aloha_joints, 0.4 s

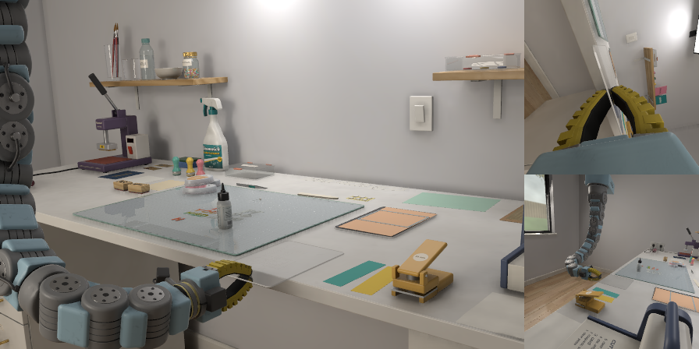R joints 12 1 7 18 104 -30 -16, 526 156 2, 29 96 0, 0 0 100, 2. Torso joints 332. Base. Camera 1036 -764 389, -44 88 -19, 89 44 -5
[0.202, 0.016, 0.116, 0.310, 1.818, -0.521, -0.275, 0.02, 0.332, 0.000, 0.000, 0.000]

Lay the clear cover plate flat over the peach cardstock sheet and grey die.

[0.208, 0.007, 0.120, 0.340, 1.824, -0.513, -0.184, 0.00, 0.332, 0.000, 0.000, 0.001]
